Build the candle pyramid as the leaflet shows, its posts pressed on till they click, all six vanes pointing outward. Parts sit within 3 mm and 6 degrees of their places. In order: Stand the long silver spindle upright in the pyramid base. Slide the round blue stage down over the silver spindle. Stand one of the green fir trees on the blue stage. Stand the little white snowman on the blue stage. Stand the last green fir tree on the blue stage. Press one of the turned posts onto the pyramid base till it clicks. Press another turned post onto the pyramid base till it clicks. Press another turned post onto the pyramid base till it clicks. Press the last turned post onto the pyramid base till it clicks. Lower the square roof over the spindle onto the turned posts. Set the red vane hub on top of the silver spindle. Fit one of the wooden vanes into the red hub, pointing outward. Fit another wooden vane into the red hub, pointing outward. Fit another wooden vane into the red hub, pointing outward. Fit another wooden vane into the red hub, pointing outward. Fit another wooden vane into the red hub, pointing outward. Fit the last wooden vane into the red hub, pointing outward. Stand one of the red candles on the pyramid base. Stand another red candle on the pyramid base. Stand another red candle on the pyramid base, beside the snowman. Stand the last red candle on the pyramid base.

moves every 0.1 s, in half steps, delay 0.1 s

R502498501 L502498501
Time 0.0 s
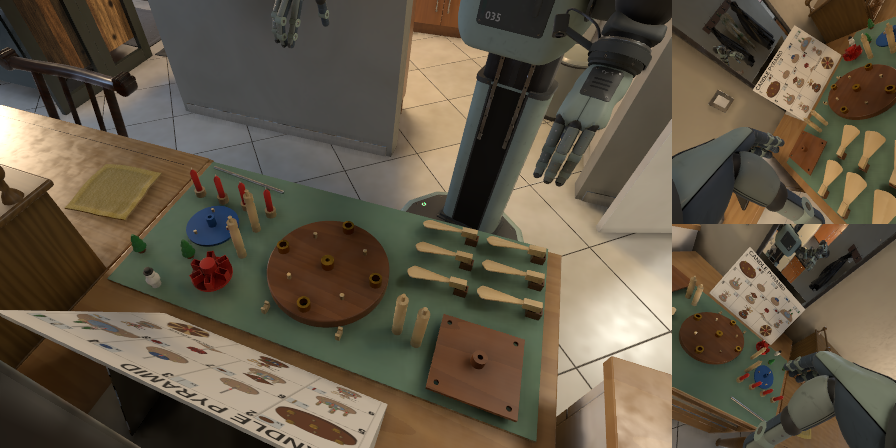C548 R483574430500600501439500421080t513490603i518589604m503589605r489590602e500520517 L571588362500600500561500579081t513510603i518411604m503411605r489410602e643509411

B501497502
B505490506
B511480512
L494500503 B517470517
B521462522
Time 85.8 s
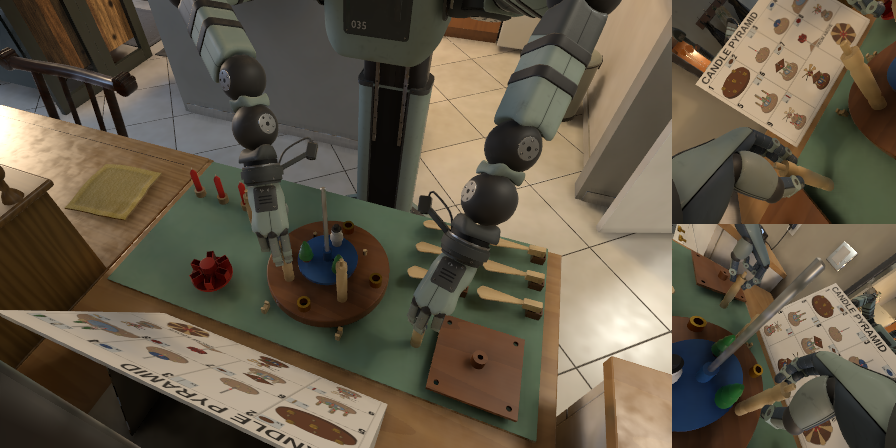C548 R472632355502600492515492401028t512519604i520561605m505560606r491535553e436557439 L527636326496600495559507580012t512475605i520451606m505450606r492467555e577546395

Ri500499500r501499502 Lt501488497i499503498m500506497r500500498
R495498502 L500494504t501490497m500504498
R475492496 L498476508m500504499r500500497
R455486499500502500500t500499500 L493458517i499504499
R449480540500510500500 L479448548498500499500m500505498r500500498
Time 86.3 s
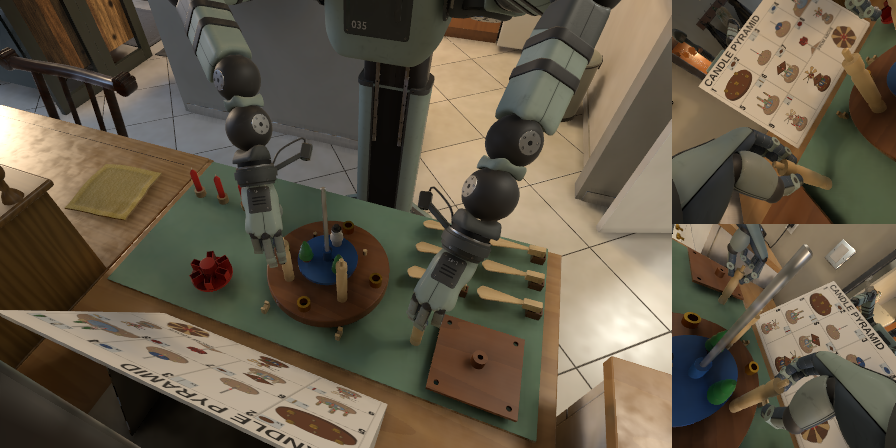C548 R467631354502600493514492401028t512519604i520560605m505560606r492534555e434556441 L527632327496600494559507580009t513472604i520450605m505451606r492467552e577543396

R449476586500518500500i500501500 L464448580t500492498r500500498
R452472610500520500500 L454452598496500498500
R454476614502522501500m500501499e438476569 L454462602497500496500i499505498r500500498
R460480603502520501500 L455480601t500490497r500500498
R467484587501518503500m500501500 L454496598499500497500t501489497i499506498m500506498r500499498
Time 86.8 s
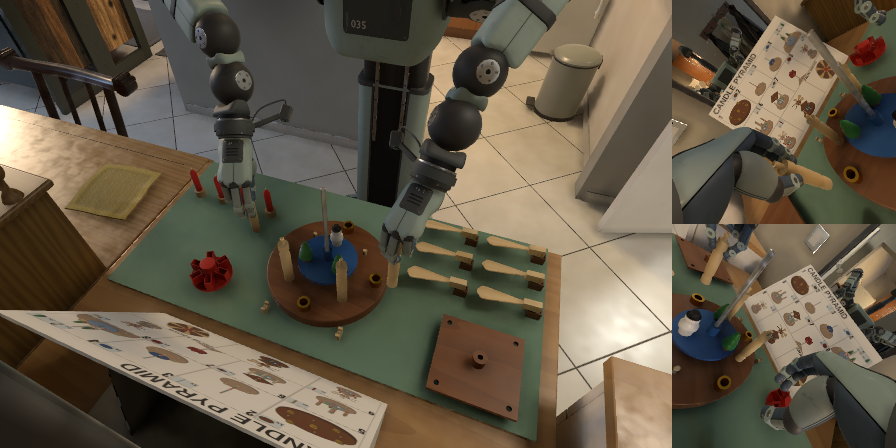C548 R455625381500600492496492400029t512518604i520560605m505560605r492534555e417548459 L515621352497600492559508580009t513473604i519450605m505451605r492467550e575527405

R480498558501512503500 L458506591r500499498
R489510533502506501500 L465514577499500497500e460492506
R495510513 L480522546m499506497r500499499
L493526521
L501516507
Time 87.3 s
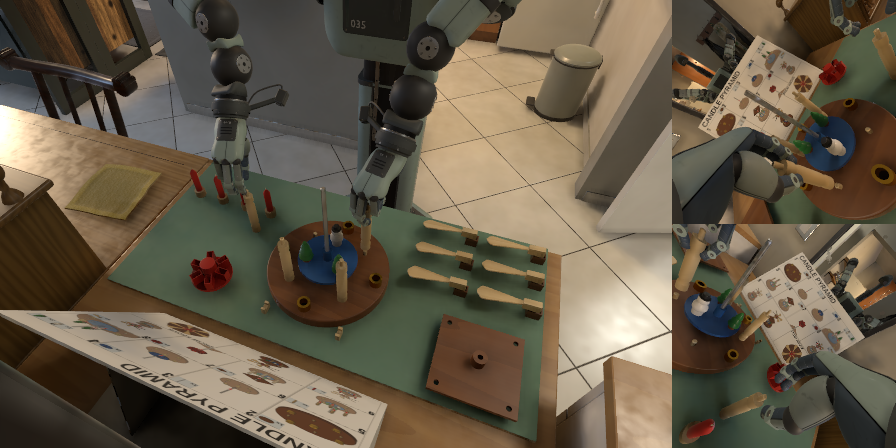C548 R451626389499600493490493401030t512518604i520561605m505561605r492534555e413547464 L508626368499600491559507580009t513472604i520450605m505452606r492465548e566525406

hold
Lr500499499
hold
hold
hold
L503500499
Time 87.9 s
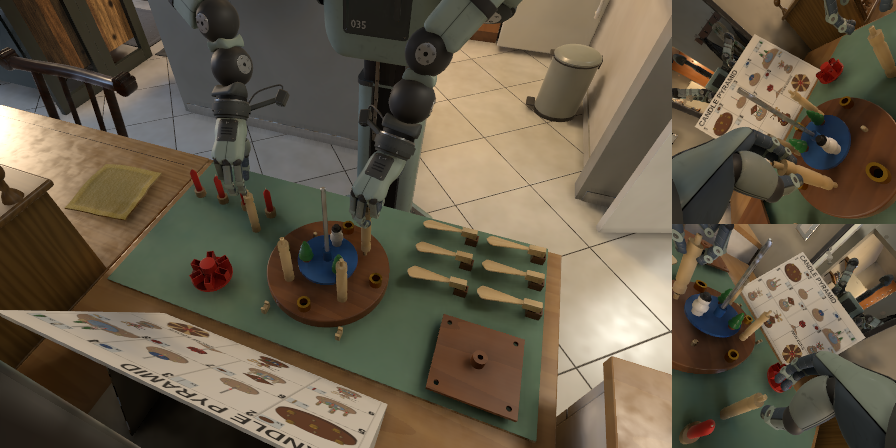C548 R451626389499600493490493401030t512518604i520561605m505561605r492534555e414547464 L508626368499600492559507580009t513472604i520450605m505452606r492464547e566526406

R504500500
hold
R502498501
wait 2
R501498503 Lt500489496
L502498501501500503500
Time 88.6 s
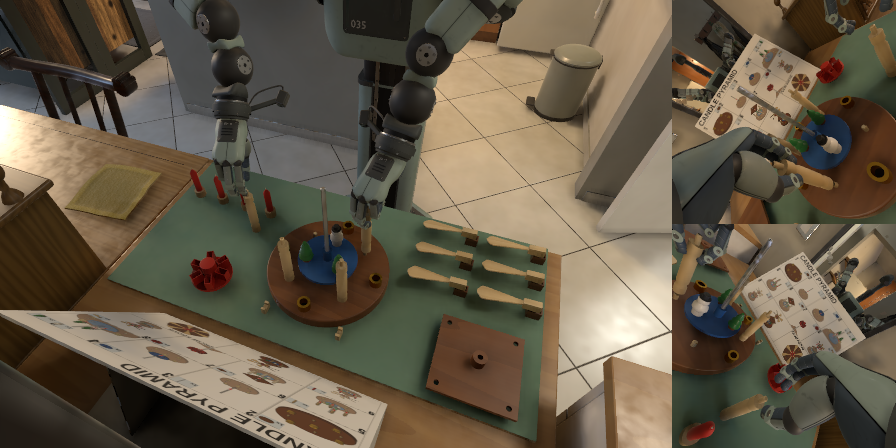C548 R451626389499600493490493401030t512518604i520561605m505561605r492534555e414547463 L508626368499600492559507580009t513472604i520450605m505452606r492464547e566526406

L502498501503500504500
L504500502505500503500
L503502504
L501504503
L501506503
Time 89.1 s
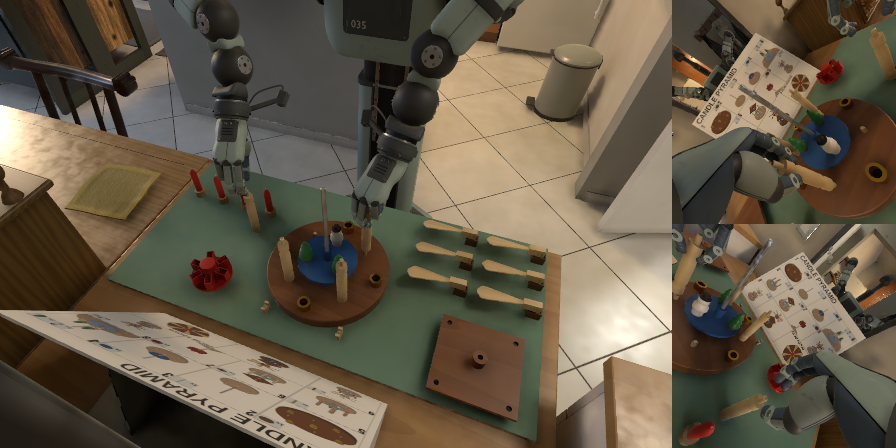C548 R452626389499600493490493401030t512518604i520561605m505561605r492534555e414547463 L508627368497600494559506581009t512472604i520450605m505452606r492464547e568526405

L502508501
L502508501
L501508503
L501510503
L502498501500500500500
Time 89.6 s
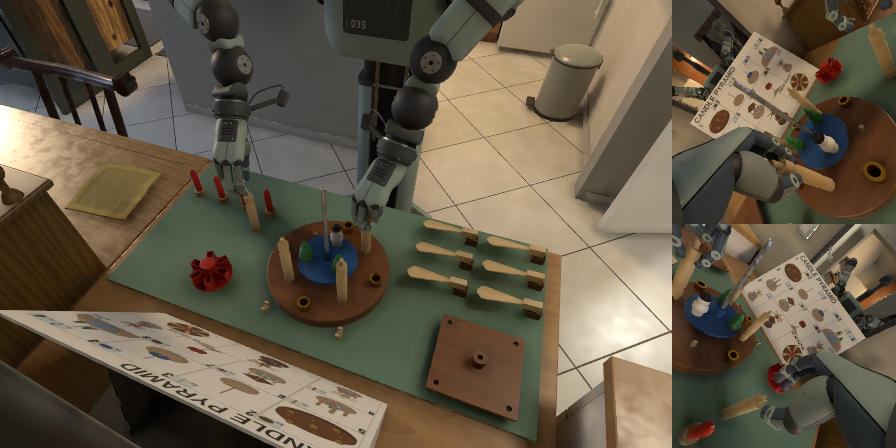C548 R452626389499600493490493401030t512518604i520561605m505561605r492534555e414547463 L508629368497600494559507581008t512472604i520451605m505452605r492464547e567528404

L502498501
hold
hold
hold
hold
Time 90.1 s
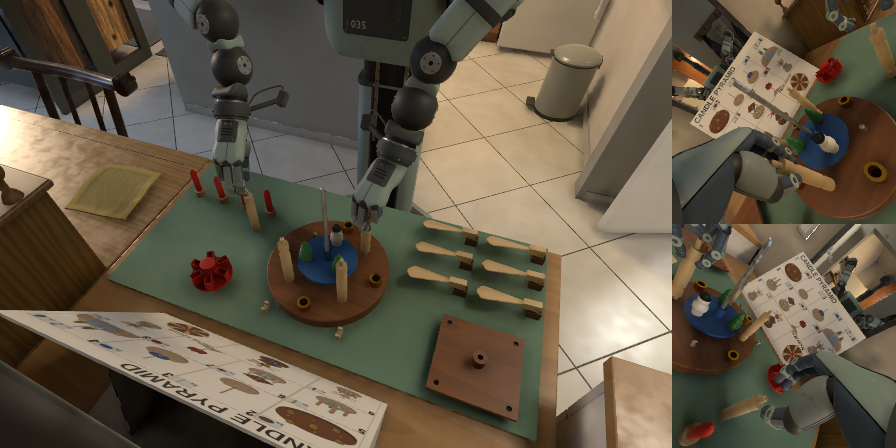C548 R451626389499600493490493401030t512518604i520561605m505561605r492534555e414547463 L508629368497600494559507581008t512471604i520451605m505452605r492464547e567527405

hold
L501496503
L503494504
L503494504497502501500
L502496505495500502500
L502498505495500502500
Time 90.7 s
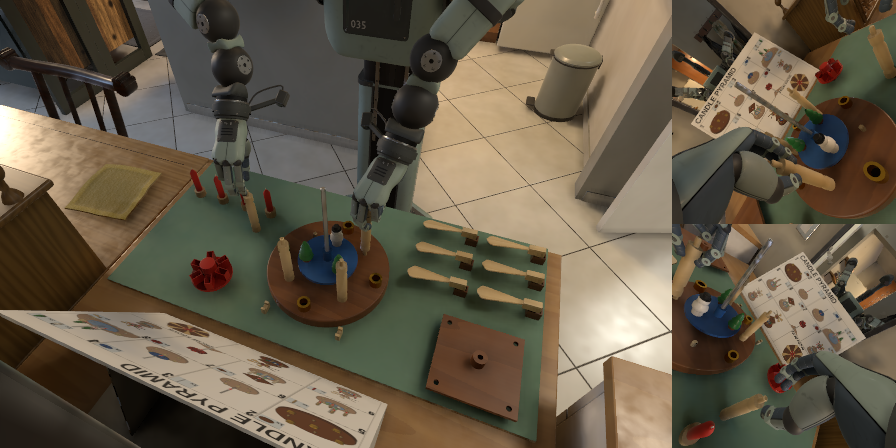C548 R451626389499600493490493401030t512518604i520561605m505561605r492534555e414547463 L508628368497600493559508580008t512471604i520451605m505452605r492464547e567527405

L500498504495500502500
L501502503495500502500t501491498i499506498
L501506503
L502510501
L502510501
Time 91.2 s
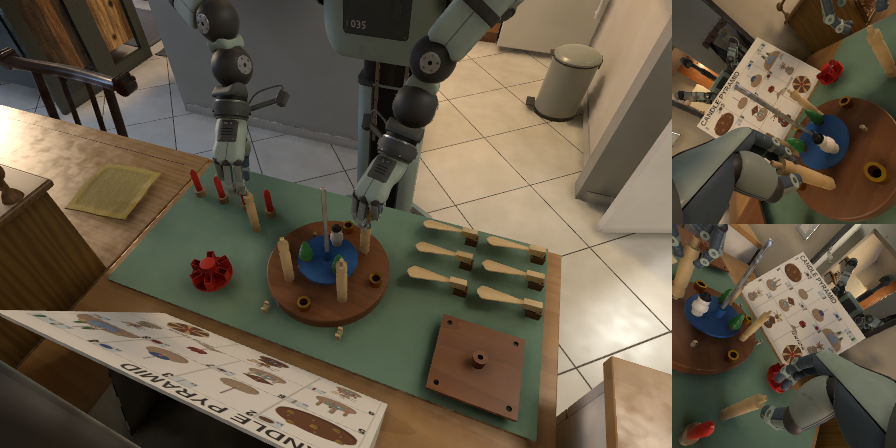C548 R451626389499600493490493401030t512518604i520561605m505561605r492534555e414547463 L508629369496599489559512580008t512472604i520451605m505452605r492464547e567528404

L503512504
L504498502
hold
hold
hold
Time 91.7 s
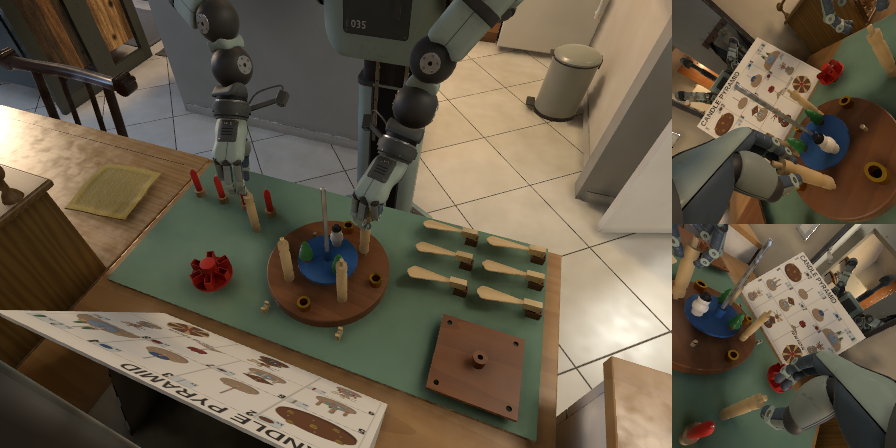C548 R451626389499600493490493401030t512518604i520561605m505561605r492534555e414547463 L508629368496599489559511580008t512472604i520451605m505452605r492464547e567527405

hold
L501500503
L501498503
L501494503501500498500
L502492501
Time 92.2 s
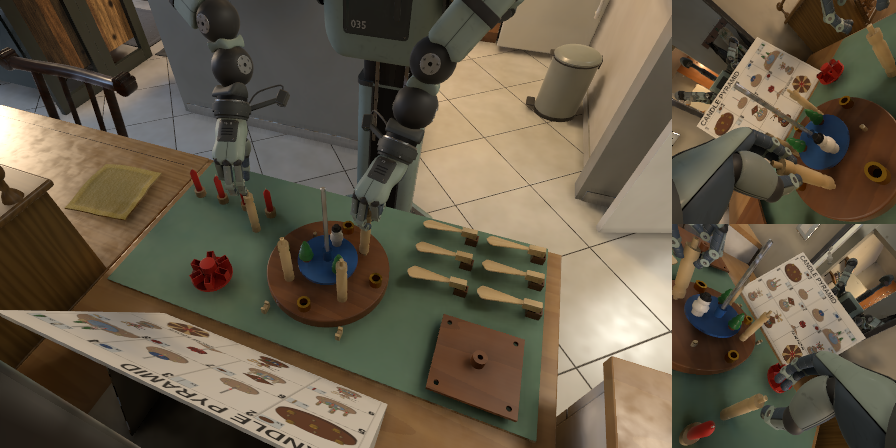C548 R451626389499600493490493401030t512518604i520561605m505561605r492534555e414547463 L508628369496599489559511580008t512472604i520451605m505452605r492464547e567527405

L500494500502500496500
L502500501
L502506501
L502510501
L502510501
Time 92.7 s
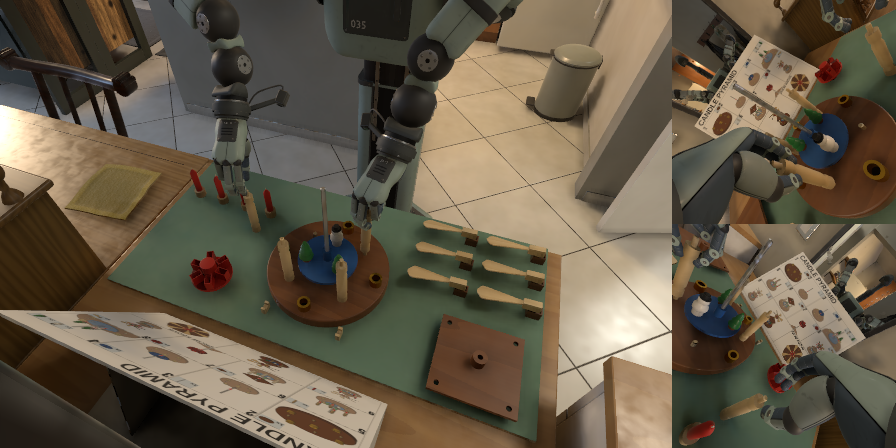C548 R451626389499600493490493401030t512518604i520561605m505561605r492534555e414547463 L508629369498600490559509580008t512472604i520451605m505452605r492464547e566527405

L501510503
L501508503
L501504503
hold
hold
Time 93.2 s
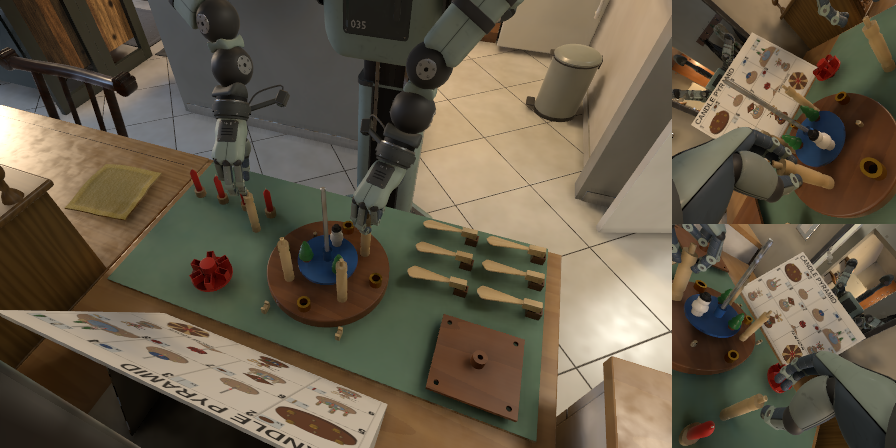C548 R451626389499600493490493401030t512518604i520561605m505561605r492534555e414547463 L508631369498600490559509580008t512472604i520451605m505452605r492464547e565529404

L502500501
hold
L502502501
L501506503
L501510503
L501514503
L502500501500500500500
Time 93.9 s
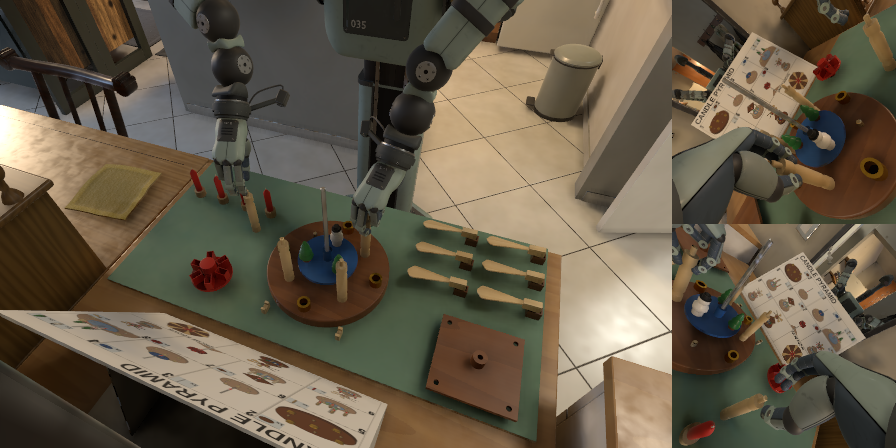C548 R452626389499600493490493401030t512518604i520561605m505561605r492534555e414547463 L508632368498599490559510580008t512472604i520451605m505452605r492464547e565529403

L501498503
L501500503
hold
hold
hold
Lt502491497m500504498
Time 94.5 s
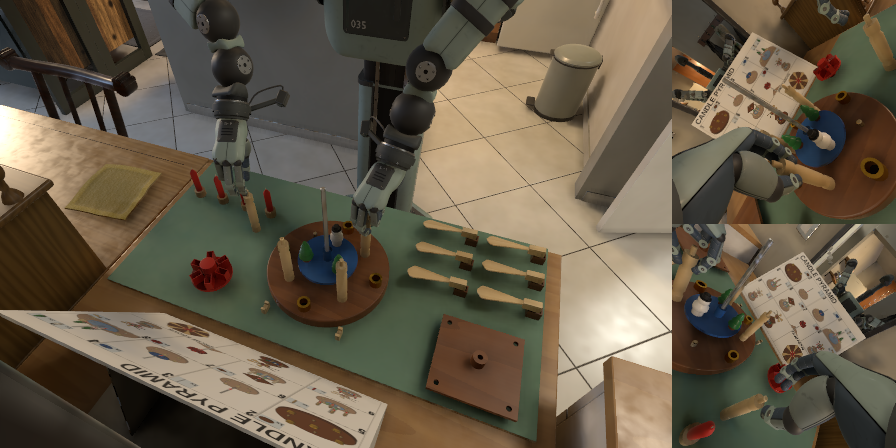C548 R451626389499600493490493401030t512518604i520561605m505561605r492534555e414547463 L508632368498599490559510580008t512472604i520451605m505452605r492464547e565529404

L503496504501500498500
L503494504t502490497i499506498
L501494503i499507497
Lm500505498
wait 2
R501514503 L501496503t501493498i499505498m500504498
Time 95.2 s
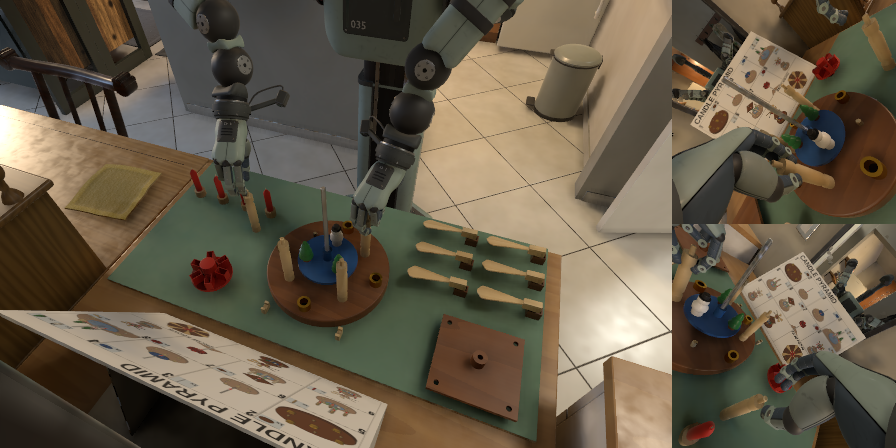C548 R451626389499600493490493401030t512518604i520561605m505561605r492534555e414547463 L508631369499600490559508580008t512471604i520451605m505452605r492464547e565529404

R503530504 Lt500498499i500502499m500501499
R504538502 L502498501t500501500i500499500m500499500
R502538501t500501500i500499500m500498500
R503534504500502500500t500504500i500496500m500495500 Li500499500m500499500
R503526504m500495500 Lt500501500i500499500m500498500
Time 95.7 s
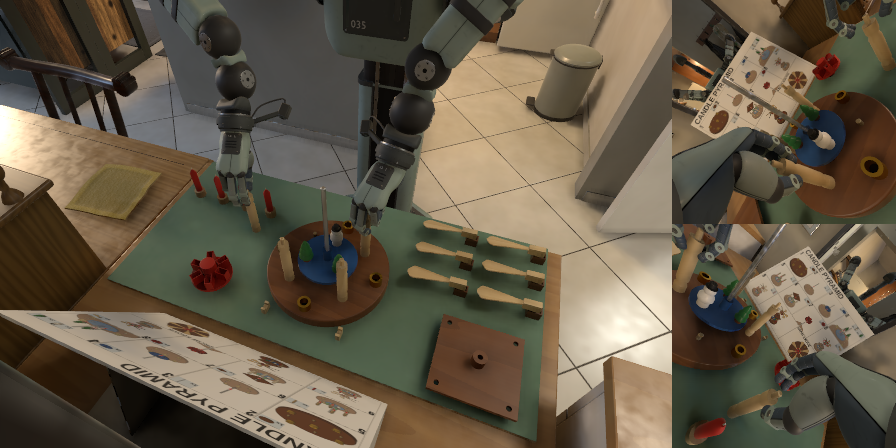C548 R452634389499600493490493401029t512519604i520560605m505560605r492534555e414552461 L508631369499600490559509580011t512473604i520449605m505451605r492464547e565529404

R501514503t500504500i500496500m500495500 L501498503t500503500i500497500m500496500
Rt500503500i500496500m500495500 Lt500507500i500493500m500492500r500501502
Rt500503500i500496500m500495500 Lt501508500i500492500m500491500r500501504
Rt500503500i500496500m500495500 Lt501505500i500495500r500501504
Rt500503500i500496500m500495500 Lr500501505
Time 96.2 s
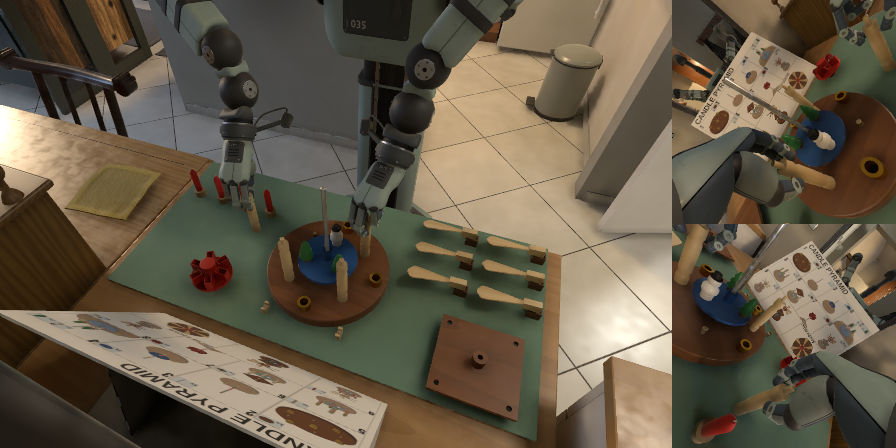C548 R452637389499600493489493401016t513524604i520554605m505552605r492534555e414553460 L508631369499600490559509580025t512480604i520442605m505442605r492465549e565529404

Rt500504500i500496500m500494500 Lr500501505
Rt500502500i500495500m500494500 Lr500501504
Rt500501500i500499500m500499499
R502496501t501506498i499498499m500498498 L502496501r500500501
R506480501500498500500t501511497i499497499m500497498r500500498 L502476501
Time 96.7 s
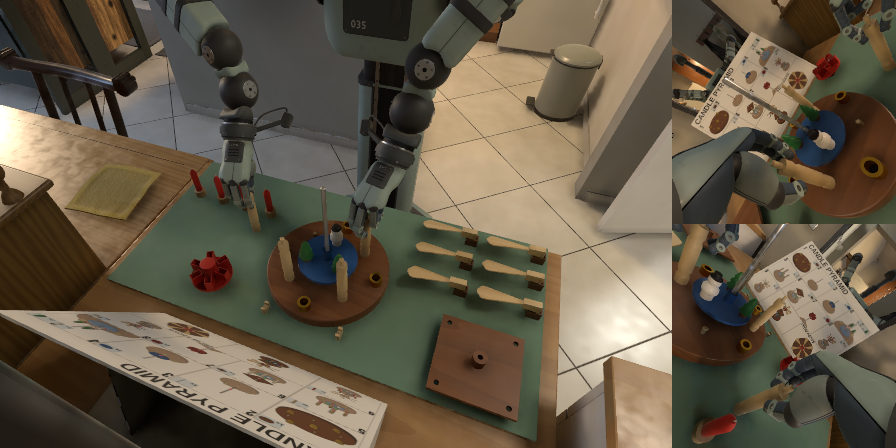C548 R452637389499600493489493401011t513525605i520550606m505547606r492534555e414553460 L508631369499600490559509580028t513481604i520441605m505440605r492466555e565528404

R515462497499496502500t501512496i499496498m499496498 L507460495501500503500t500501500i499499500
R550460488501490503500t501510497i499495498r500500497 L530472469505496507500
R585466478501480503500t501510497i499493497m499494497e545482454 L554496438510492515500m500499500
R601472468501476503500i499493498r500500498e553488449 L569518419515490519500i500499500
R603476469501476503500m500495498r500500498e560488448 L573526412516490520500t500501500
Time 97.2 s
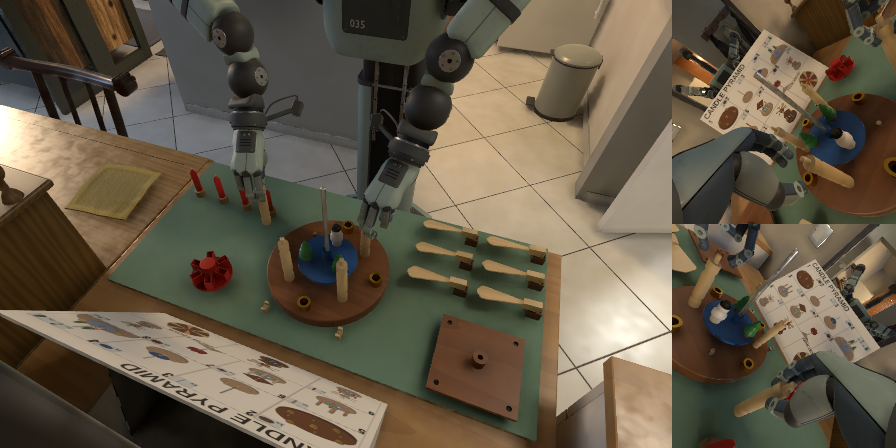C548 R464629385498600493500493400007t513528604i520550605m505546605r492534552e422547453 L515627359492600495555509583029t513482604i520440605m505440605r492466555e579531403

R591478474501480503500e559488454 L570526413515490519500
R574482481501484503500t500509498r500500498e549494463 L567526418515488519500t500501500i500499500m500499500
R545498492500488500500 L566526420515488519500
R517516498t500510497r500500498 L566524420513490518500t500501500i500499500
R502514501 L568524416513490518500
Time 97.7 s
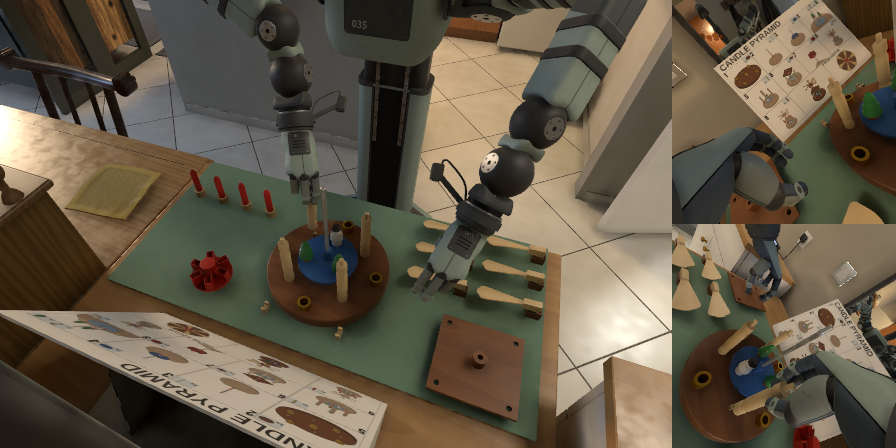C548 R484626379497600494515494401007t513528604i520550605m505546605r492534549e433547444 L534634336473596508545505589031t512482604i520439605m505438606r492466555e592547397

L565526417513488518500t500501500i500499500m500499500
Rr500501499 L560524426512490516500t500501500
L550518441510492515500
L531518464506494510500
L513518484
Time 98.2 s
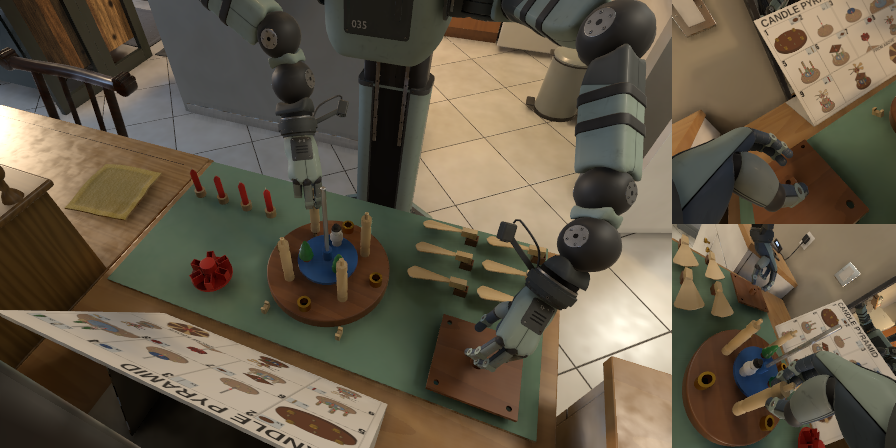C548 R484628379498600494516494401007t513528604i520550605m505546605r492535548e433547444 L549641316458589517537500593033t512483604i520438605m505438606r492466555e592567393

Rt500509497m500497499r499501499 L502510496
hold
hold
hold
hold
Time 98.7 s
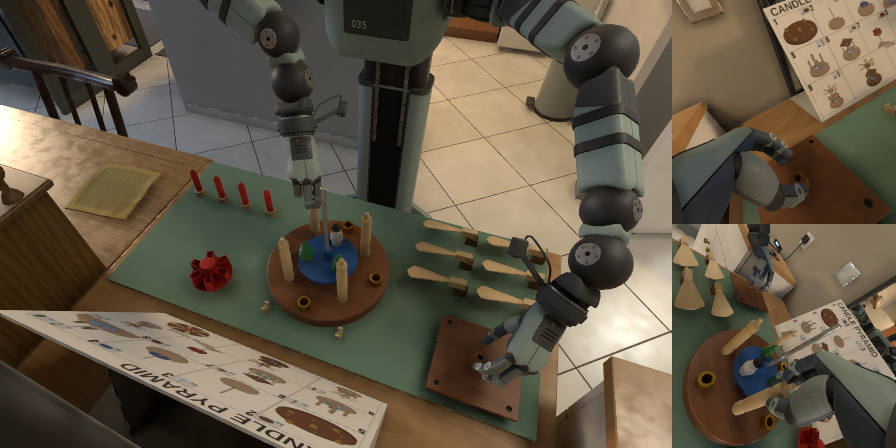C548 R484627379498600494516494401007t512528604i520550605m505546605r491536547e433547444 L550644314458589517537500593034t512484604i520438605m505438606r492466555e591570393

hold
L497496505
L496496507
R498498504 L499496506
L500496504
hold
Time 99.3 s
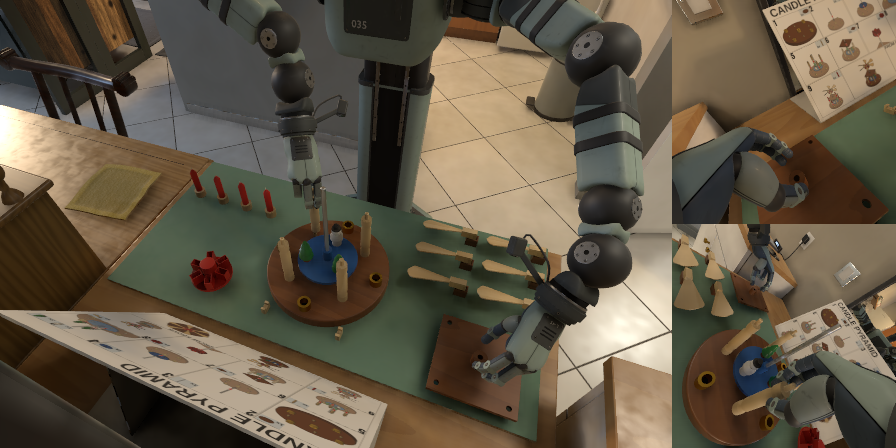C548 R484627379498600494515494401007t512528604i520550605m505546605r491536547e433547444 L550643315458589516537500593034t512484604i520438605m505438606r492466555e592569393

hold
R498500504497500501500
R498500504496500500500
R497498505496500500500i498492497r500501500
R495498504494500499500
R495500504494500499500
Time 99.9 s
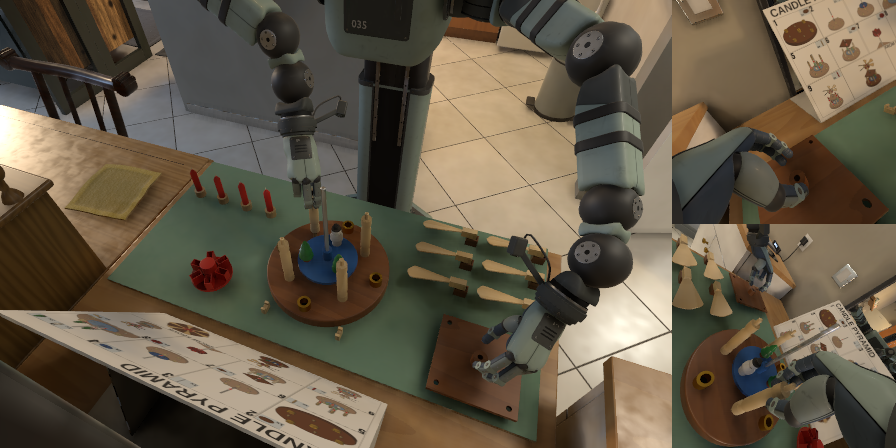C548 R483627379497600491516491402007t512528604i520550605m505546605r491536547e431547445 L550643315458589517537500593034t512484604i520438605m505438606r492466555e592569393

R497502505496500498500
R498504504
R499508502
R499510502
R501510503
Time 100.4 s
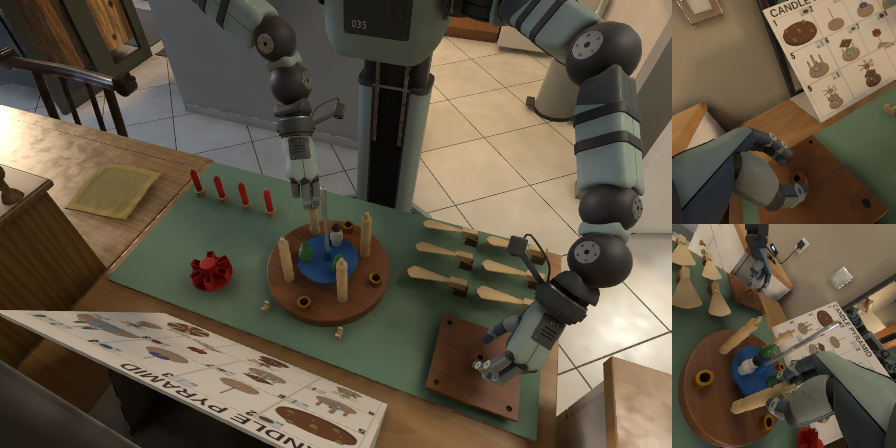C548 R483629379498599489515489402007t512528604i520550605m505546605r491537547e431549445 L550643315458589517537500593034t512484604i520438605m505438606r492466555e592569393

R499508502
R498506504
R498504504
hold
hold
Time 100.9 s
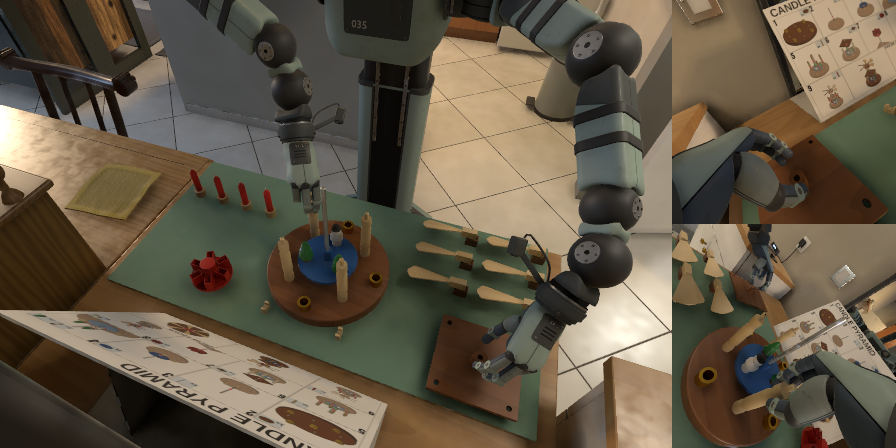C548 R483631379498599489515489402007t512528604i520550605m505546605r491537547e431550445 L550643315458589517537500593034t512484604i520438605m505438606r492466555e592569393

hold
R501500503
R499506502
R498510504
R498510504
R498514504
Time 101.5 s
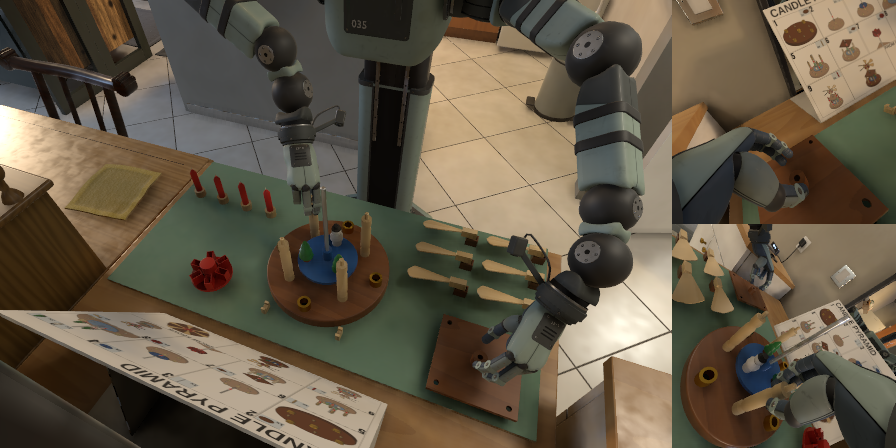C548 R483632379498599488515488402007t512528604i520550605m505546605r491537547e431551444 L550643315458589517537500593034t512484604i520438605m505438606r492466555e592569393

R500516504500500500500
R498498504
hold
hold
hold
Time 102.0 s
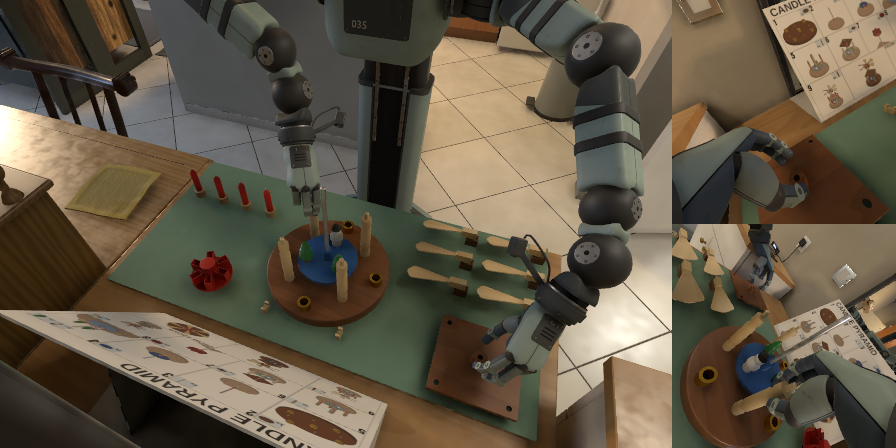C548 R483633379498599488515489402006t511528604i519550605m505545605r491537547e431551444 L550643315458589517537500593034t512484604i520438605m505438606r492466555e591569393

hold
hold
R500496504
R499494506
R500494504
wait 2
